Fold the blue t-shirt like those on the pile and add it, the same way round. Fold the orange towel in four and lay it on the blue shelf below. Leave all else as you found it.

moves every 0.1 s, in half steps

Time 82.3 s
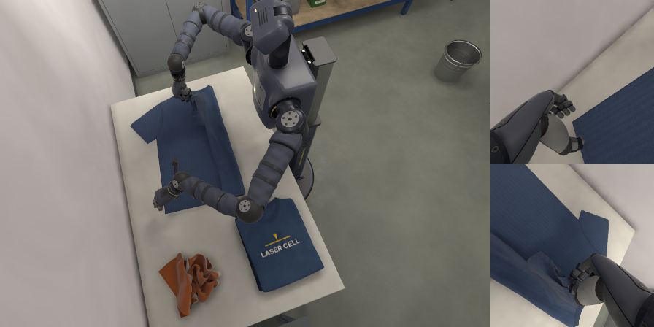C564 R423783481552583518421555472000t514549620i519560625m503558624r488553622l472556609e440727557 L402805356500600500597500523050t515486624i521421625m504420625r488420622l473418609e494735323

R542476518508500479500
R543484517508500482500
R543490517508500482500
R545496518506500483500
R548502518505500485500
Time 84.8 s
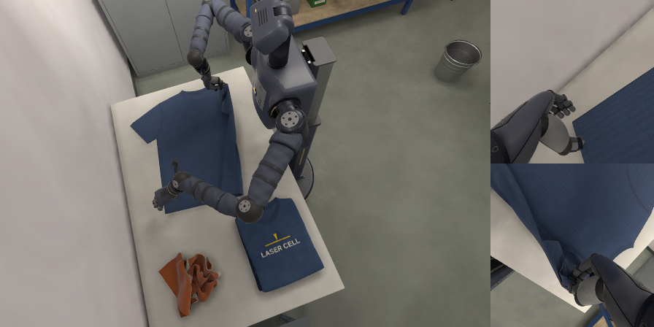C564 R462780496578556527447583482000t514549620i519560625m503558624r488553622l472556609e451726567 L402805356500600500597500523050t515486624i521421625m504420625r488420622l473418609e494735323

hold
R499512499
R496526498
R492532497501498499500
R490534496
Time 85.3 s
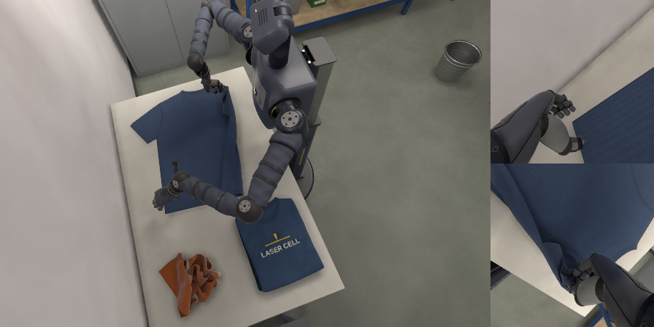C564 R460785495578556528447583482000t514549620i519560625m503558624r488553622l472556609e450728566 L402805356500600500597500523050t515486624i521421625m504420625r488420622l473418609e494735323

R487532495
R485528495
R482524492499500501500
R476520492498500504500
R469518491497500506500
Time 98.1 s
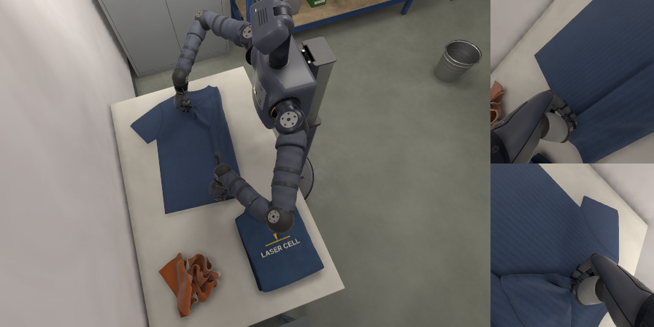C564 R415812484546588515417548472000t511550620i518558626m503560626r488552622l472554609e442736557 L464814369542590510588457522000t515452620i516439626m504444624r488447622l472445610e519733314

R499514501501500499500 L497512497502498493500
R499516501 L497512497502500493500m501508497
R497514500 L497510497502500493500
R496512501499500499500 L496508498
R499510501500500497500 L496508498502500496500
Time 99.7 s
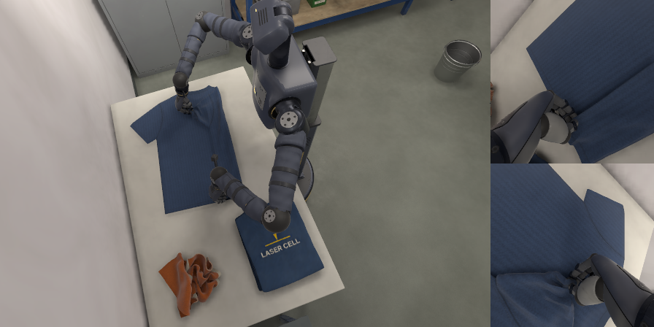C564 R416816485547587516418550472000t513545622i521558625m504560626r488557621l472560609e441738556 L464817369548587512584450521000t516457621i520441625m504442624r488442622l472439610e515734315

R490494496t503477503i500510499m500507499r500510500l500507500 L489494497t499521503i501491500m500491501r500491500l501493500
R487494495t501493501i500503500m500502500r500504501l500502500 L487496495t499508501i500495501m500496500r500495500
R483494494t500493500i500508500m500507500r500508500l501508500 L485496495t500506500i500493500m500494500r500493500l500492500
R482492492t500498499i500503500m500504500r500504500l501505500 L482494495i500496500
R482488492500500503500t500495500i500506500m500507500r500507500l500507500 L482492495500500503500t500503500i500496500m500496500r500496500l500495500
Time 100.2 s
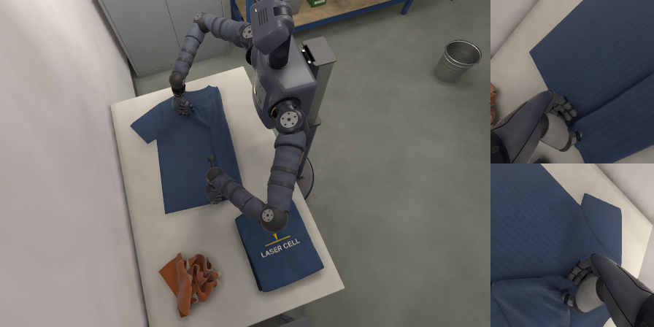C564 R412815483547587516418550472027t515526624i521568625m504567625r488568621l473570610e440738554 L460815368549587512584450521028t515475624i521432625m504432625r488431622l472429610e514734315

R482484495497498506500t500498500i500502500m500503500r500503500l500503500 L486488497498500507500t500504500i500496500m500496500r500496500l500497500
R482478495497496508500t500495500i500506500m500505500r500506500l500506500 L485484495498500510500l500497500
R479476492497496508500i500503500m500503500r500503500l500503500 L482482495497500511500t500504500i500497500m500497500r500497500l500497500
R473478489497496508500t500494500i500506500m500505500r500505500l500505500 L476482495497500511500r500498500
R469480488497496508500i500503500 L473482495497500511500t500503500i500498500m500498500r500498500l500498500
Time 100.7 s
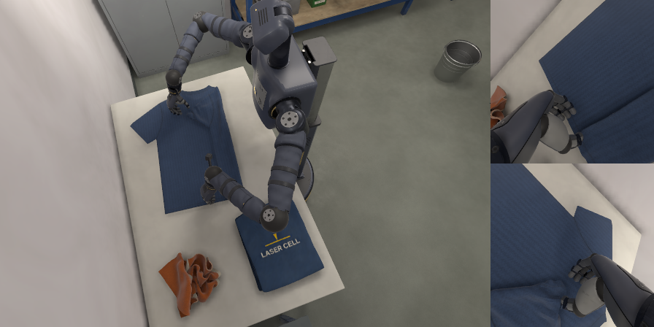C564 R406809481541590515415543469039t515520624i521574625m504574625r488575622l472577610e439736554 L455811367541591510588458522038t515480624i521427625m504427625r488426622l472424610e514733315

R466486488496496510500t500496500i500504500m500504500r500504500l500504500 L470486492498502513500
R464490488495494513500t500497500i500503500m500503500r500503500l500503500 L469488494498502513500i500498500m500498500r500498500l500498500
R461492488495492513500t500497500m500503500r500503500e492494491 L465490492495500513500
R458492488494490514500t500497500i500503500m500503500r500503500l500503499e492494491 L461492493497500514500t500501500
R454494486494488514500e493498493 L458492493497500514500m500499500e486496502
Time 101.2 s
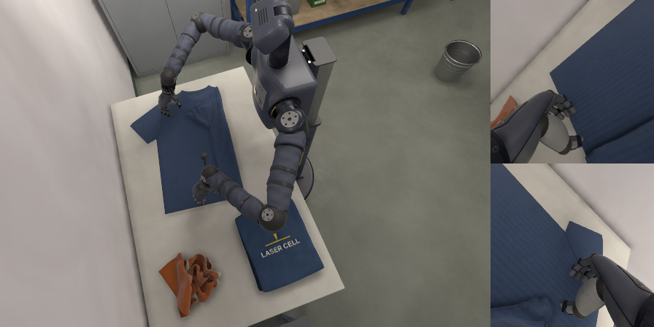C564 R395806478529595513414532461050t515514624i521579625m504580625r488580622l472582609e437735552 L445808364529595507593470522042t515481624i521425625m504424625r488424622l472422610e512732315

R454496486494488514500t500498500i500502500r500502500l500502500 L456492492497500514500t500502500i500499500m500499500r500499500l500499500
R451494486493486515500 L452492490497502514500
R448494486491486514500t500498500i500501500m500501500r500501500l500501500 L452494490497502514500i500499500m500499500r500499500
R448496486491486514500t500499500i500501500 L451496492497500514500
R448498486491486514500t500499500i500501500m500501500r500501500l500501500 L451496492497500514500
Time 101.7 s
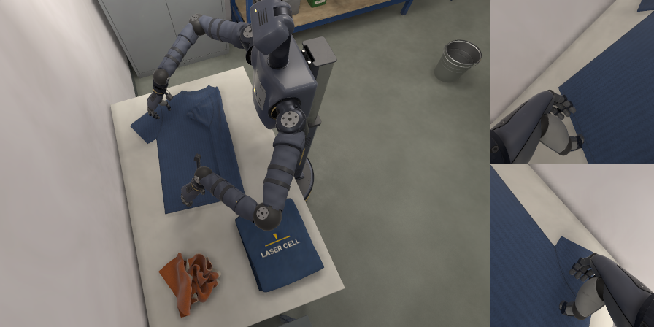C564 R380805473515598509416518448054t515512624i521581625m504581625r488582622l472584609e435736549 L431807362517598504596483523045t515483624i521424625m504423625r488423622l472421610e508733316

R448498486493488513500i500501500 L451496492498500513500
R448498486493488510500 L452496490497500511500i500499500r500499500l500499500
R449498487494488508500 L452498490498500510500e476500509
R452500488494490508500 L452500490497500508500
R452506488496492507500 L455504490497500508500
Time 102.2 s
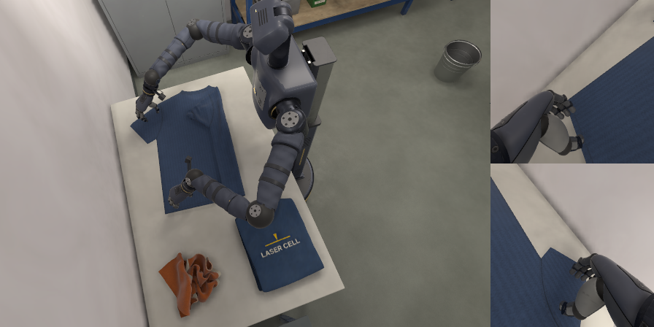C564 R366805469505600504422507438055t515512624i521582625m504582625r488583622l472585609e432738543 L417806359507600502597493523045t515483624i521423625m504423625r487422622l472420610e502734319

R455514488497494506500e485506470 L459512492498500507500
R458520488497494506500e487508469 L461518493498500507500
R461524491496494504500e489514469 L462522492498500507500
R465528492496496504500 L466524494
R468526492498496504500 L469524494500500503500
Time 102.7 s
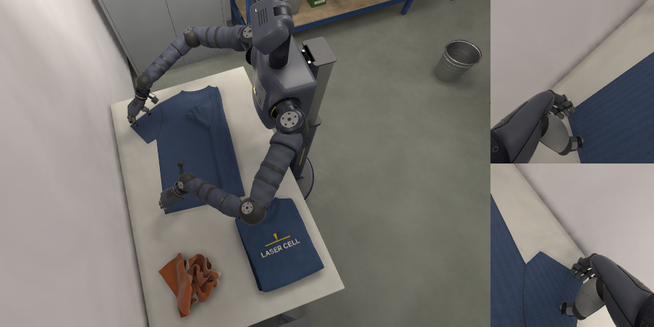C564 R354811466501600501425502434055t515512624i521582625m504582625r488583622l472585609e428742534 L406811357502600500597498522045t515483624i521423625m504423625r487422622l472420610e496737322

R472524494499496501500 L472522496498500504500
R476518495499496501500 L477518497
R486510497 L489510497
L497502500
hold
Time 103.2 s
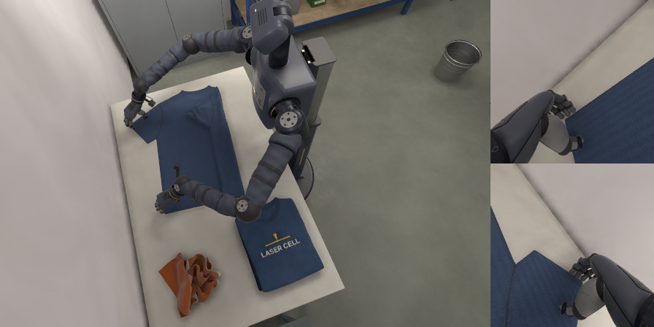C564 R349815465500600500427500432055t515512624i521582625m504582625r488583622l472585609e427745528 L401815356500600500597500522045t515483624i521423625m504423625r487422622l472420610e492740325

hold
R499504499 L499504499
R496508496 L496508498
R494510494 L493510498501500499500
R494510494501502499500 L493510498
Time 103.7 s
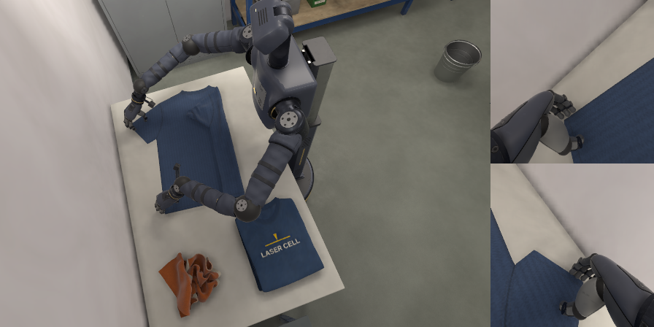C564 R348816464500600500427500432055t515512624i521582625m504582625r488583622l472585609e426746526 L400816356501600500597499522045t515483624i521423625m504423625r487422622l472420610e492740326

R494510494 L493510498501500499500
R493510493501500499500 L493510498
R493510496 L493510498500500497500
R496508496 L496508498
L499504499
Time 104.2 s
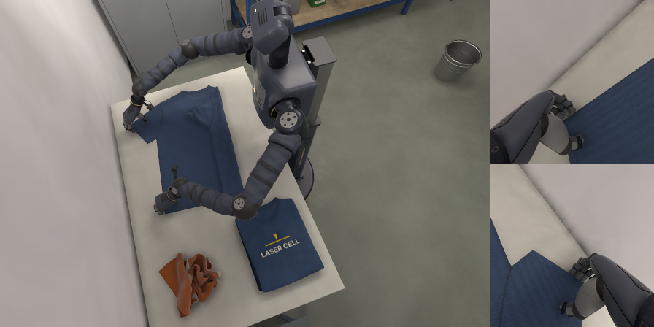C564 R347819463501600501427502432055t515512624i521582625m504582625r488583622l472585609e426747522 L399819355503600501597497522045t515483624i521423625m504423625r487422622l472420610e490741327

hold
hold
hold
hold
R500504500 L500502500
R500506500 L500504500
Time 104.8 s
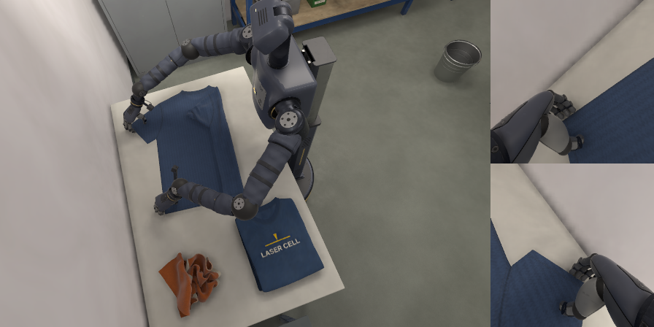C564 R347820463501600501427502432055t515512624i521582625m504582625r488583622l472585609e426747522 L399820355502600501597497522045t515483624i521423625m504423625r487422622l472420610e490742327

R500508500 L500504500
R500508500 L500506500
Rm501501500
R501508501 L500506500
hold
R500508500501500499500m500501501 L500508500
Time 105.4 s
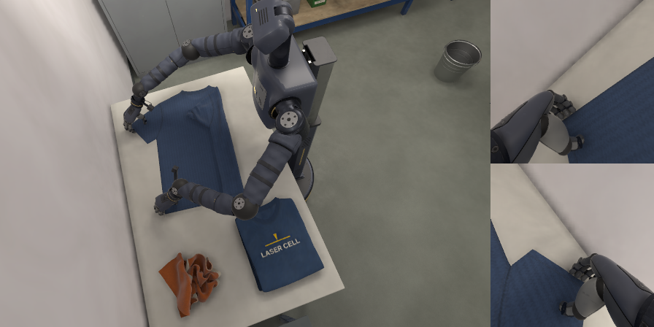C564 R346820463501600501426501432056t515511624i521582625m504582625r488583622l472585609e426748521 L399820355502600501597498523045t515484624i521423625m504423625r487422622l472420610e490742327

R500510500 Li500500501
Rr500497500l500497500 Lt500498501i500502501m500501501r500502500l500502500
R503510503t500508500i500496500m500498500r500494500l500494500 L501508501t501493500i500503500m500501500r500506500l500506500
Rt501517498i500491499m500496499 L504508502t501484498i500507499m500504499r500506500
R504510504t502530494i499485498m500492499l500497500 Lt502475494i500513497m500508498r500505500l500505499
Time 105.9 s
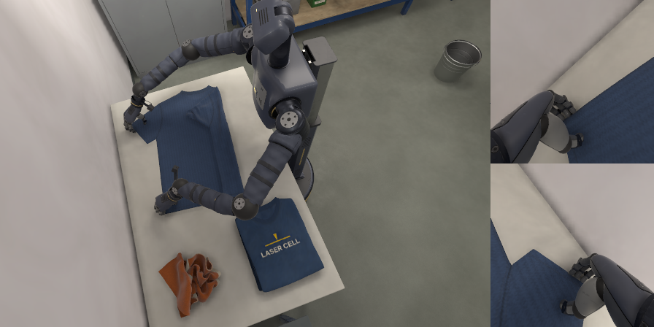C564 R347820463501600501426502432047t515517624i521578625m504580625r488578622l472579609e426748521 L399820355502600501597498523037t515477624i521426625m504425625r488427622l472425610e490742327

R506510503t503536489i499481496m500488498r500496500l500496500 L503506500t502476493i500513497m500508498r500504500l500504499
R504508504t502523493m500489499r500493500l500494500 L503506500t501487496m500507499r500505500l500505500
R504506504t500505499i500493499r500491500l500491500 L504504502t500499500i500503500r500506500l500505500
R506506506t499493504i501499501m500496501r500492500l500492500 L506504500t499505503i500500501m500502501r500505500l500504500
R506508506t499492504r500494500l500494500 L506506500t499506503r500504500l500504500
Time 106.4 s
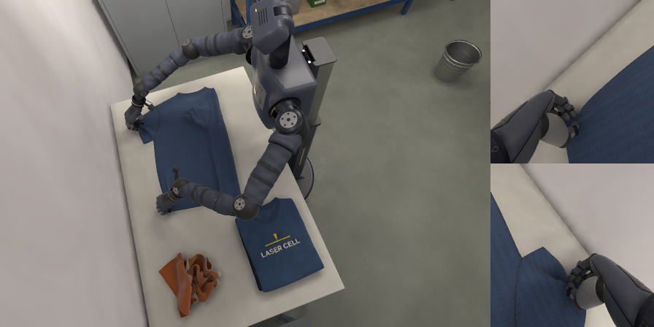C564 R347821464501600501426502432005t517544618i520562623m504567623r488568622l472570609e426748523 L400821356502600501597498522010t516460620i521437623m504434624r488435622l472433609e490742327

R506510506t499490504i500502501m500500501r500498500l500498500 L506506500t499506502i500500501
Rt499487504i500504502m500501501r500501500l500501500 Lt500502501i500501501m500502501r500503500l500503500
R506510506t499485504i500506502m500502501r500504500l501503500 L506508500
R506512506t499489503i500503501m500500501r500501500l501501500 Lt500498500i500503500m500502500
R506512506t500497502m500500501r500496500l500496500 L506510500t501491497i499507498m500504499r500502500l500502500
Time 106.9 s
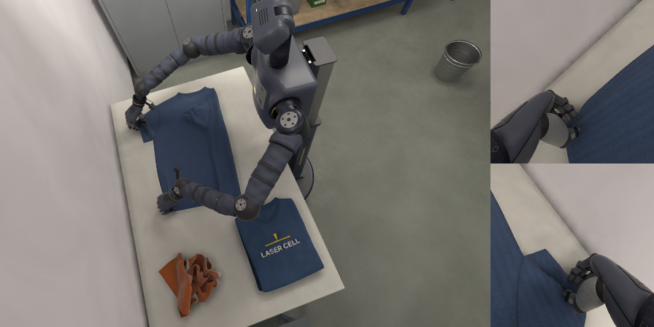C564 R348820464501600501426501432018t516533622i521566625m504567625r488568622l473569609e427748524 L401820356501600501597498522012t516463622i521436625m504436625r488439622l472437609e491742327

R506512506t500505500i500497500m500498500 L506510500t501490497i499508498m500504499
R507512507t501515496i500491498m500496499 L506508500t501487495i500509497m500505498
Rt503525489i500485495m500492497r500498500l500498500 L506508500t502485494i500511497m500505499r500501500l501501500
R504512504t503525488i499485495m500491497r500498500l500498500 L504508502t503481491i500514496m500506498r500502500l501501500
R504510504r500497500l500497500 L504508502t503478490i499515495m500507498l500502500
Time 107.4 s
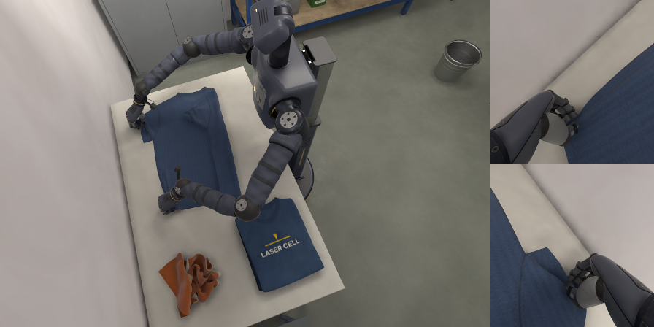C564 R349820465501600501426501432000t517545619i521560623m504561623r488562622l472564609e427748525 L401820356501600501597498523003t516458621i521439624m504440624r488441622l473439609e492742326

R506510506t503520489i499485495m500494498 L506508503t503476488i499517494m501508497r500502500l500502500
R506510506t503521489i500483494m500494498r500497500l500497500 L507508502t503476487i499518493m501508497r500502500l500502500
R506512506t503521489 Lt504475487i499519493m501509497r500502500l500502500
R506512506i499482494m500493498r500498500l500498500 L504508502r500502500
R508512506t503522488r500498500 L507508502t503474486i498520493m500510496l500502500
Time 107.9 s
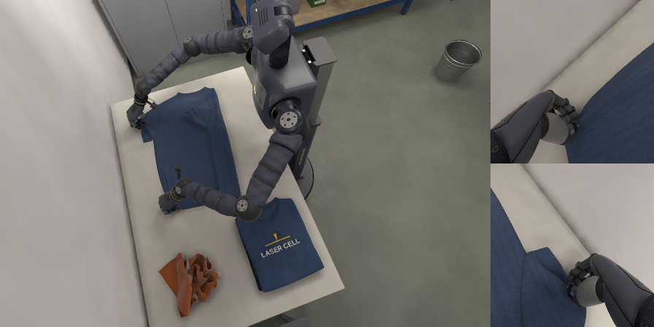C564 R350820466501600501426501432000t517547620i521561625m504559624r488558622l472560609e427748527 L402820356501600501597498523002t516457621i522439625m505441625r488444622l472442609e492742326

R508512506i499481493r500498500l500498500 Lr500502500
Rt503523487i500480492m501492497r500498500 L504510502t503473485m500510496
Li498521492l500501500
R503512503r500499500l501499500 L503508500m500511496r500501500l500501500
Rt502524487r500499500 Lt504472485r500501500l500501500
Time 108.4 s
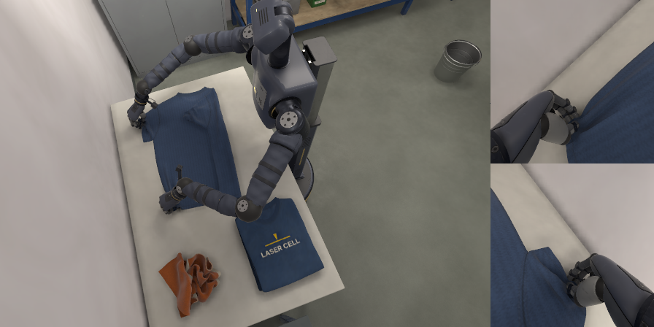C564 R350820466501600501426501432000t517547620i523561625m504558624r488556622l472558609e428748528 L403820356501600501597498523001t516457621i524441625m504441625r488446622l472444609e493742326

Ri497480492 Lr500502500l500501500
Rm500492497l500499500 Lt504471484m501511495l500502500
Ri498479492 Li495520491
Rr500499500
Rt504524486
Ri500478492l500499500
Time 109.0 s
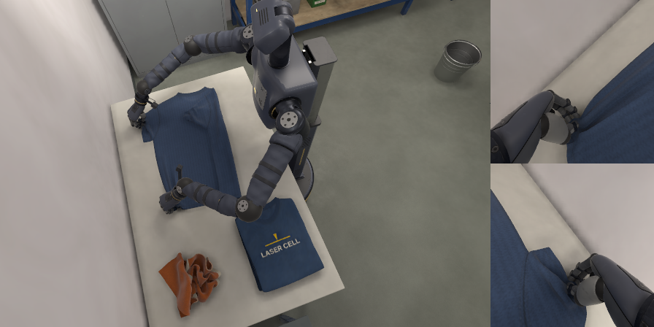C564 R351820466501600501426501432000t516547621i520561625m504558624r488554622l473557609e428747528 L403820356502600501597498523000t516457622i525442625m504442625r487447622l472446609e493742326

R501510504
R503500503501502499500i499478491m501491496 L501504501500500500500
R504488502500504500500t503525485r500499500l500499500 L501500501499500501500
R504476502497506503500 L503496500498500504500
R507470502497508503500 L503494500
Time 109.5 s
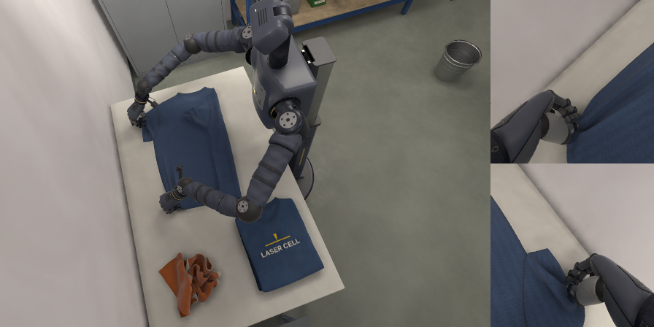C564 R351818467500600500424500434000t517547621i524560626m504557624r488554622l472555609e428746531 L403820356500600500597500523000t516457622i525442625m504442625r487447622l472446609e494743325

R508468503498510504500 L503490500498500504500
R510466502497510506500 L504490502500500506500
R514466503496508504500 L504490502500500506500
R518464505496508504500t502525486 L507490502498500507500
R522462506497510506500 L508490500498500507500
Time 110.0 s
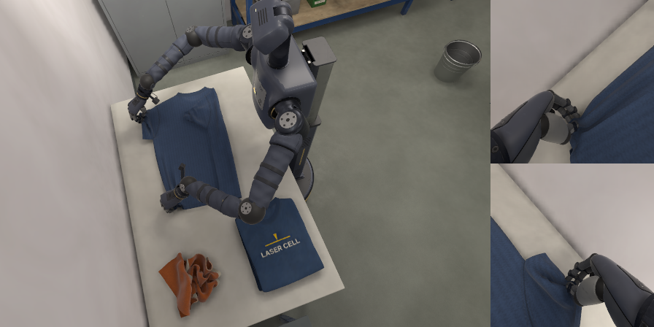C564 R354808467496600497419495441000t517547621i524560626m504557624r488553622l472555609e431742539 L404817357495600499597505523000t516457622i525442625m504442625r487447622l472446609e496743324

R527462505497512506500 L510490502498500507500
R531462506497512506500t502525485i496478491r500499500 L510490502498500507500
R535464508497512506500 L511490503498500507500
R542466510496512504500m501491496 L513490505498500507500
R545468510496512504500t503526485l500499500e523484539 L516490502498500507500
